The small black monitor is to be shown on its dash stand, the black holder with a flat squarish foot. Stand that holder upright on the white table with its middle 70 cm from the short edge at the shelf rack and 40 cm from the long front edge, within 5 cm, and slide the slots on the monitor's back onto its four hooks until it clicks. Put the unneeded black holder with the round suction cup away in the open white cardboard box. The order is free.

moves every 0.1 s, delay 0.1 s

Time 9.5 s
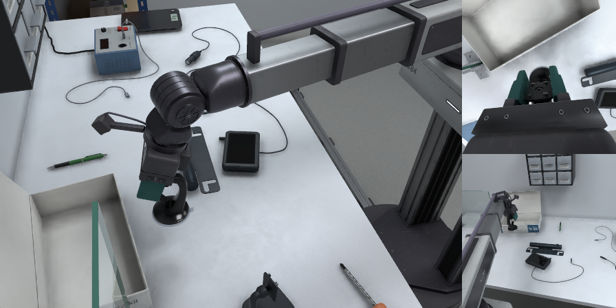C541 R460638380466594497492500600036e499592394

R446499483
R446499481
R449500480
R459500483
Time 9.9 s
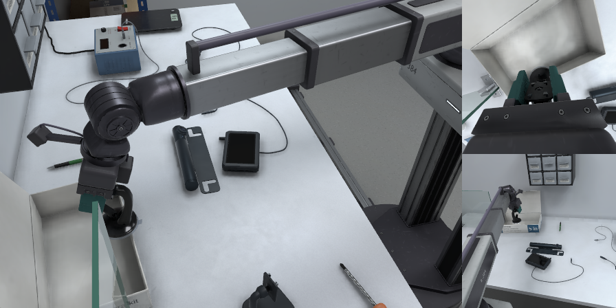C541 R438638373466594497492500600036e477592386

R470500487
R485500493
R495500497
hold
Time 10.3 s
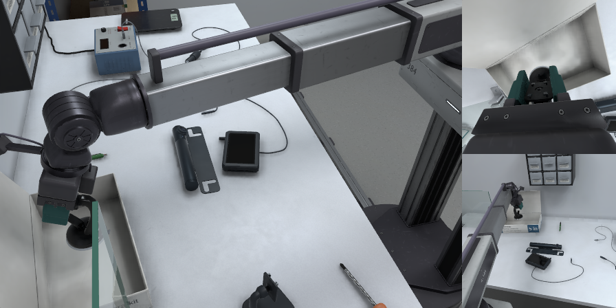C541 R429638369466594497492500600036e469592382

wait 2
R501502500
R501507500e500508500
R500516500e500515500
R500524500e498521500
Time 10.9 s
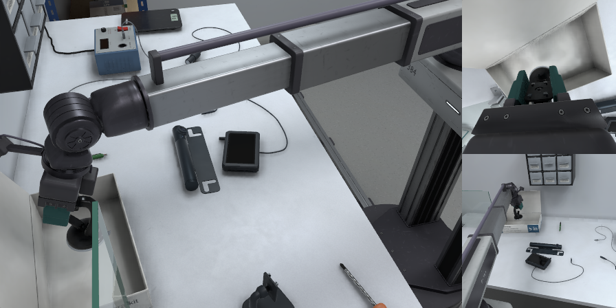C541 R430640369466594497492501600036e469595382

R500529500e497524500
R500530500e497523500
R500529500e498523500
R500528500e499523500
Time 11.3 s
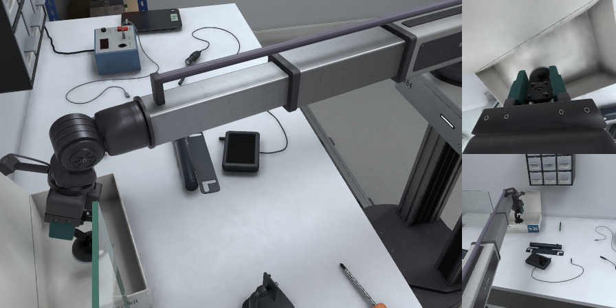C541 R430650369467594497492500600036e468605382

R500528500e500523500
R500524500e501523500
R500517500e502518500
hold
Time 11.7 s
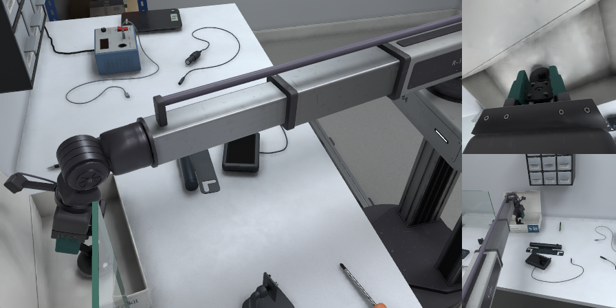C541 R430660369466594497492500600036e469614382

hold
hold
hold
R500501500500500500528
